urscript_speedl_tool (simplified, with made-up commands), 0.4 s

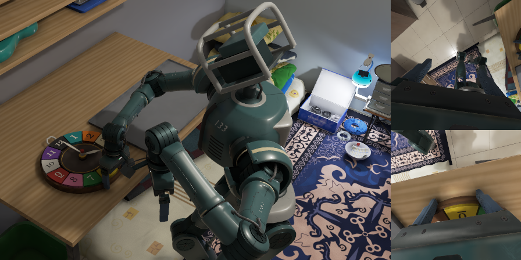R -200 1393 1332, 0 100 0, -52 0 -85, 92. L -28 1025 910, 0 100 0, -21 0 98, 110. Base. Camera 1412, 4 65 76, 100 -6 0

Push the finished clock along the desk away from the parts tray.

right: speedl(in_tool([-0.146, 0.000, 0.002, 0.00, 0.00, 0.00]), a=5)
right: rq_move(41)
left: speedl(in_tool([0.000, 0.000, 0.000, 0.00, 0.00, 0.00]), a=5)
left: rq_move(0)
set_base([0.000, 0.000, 0.000])
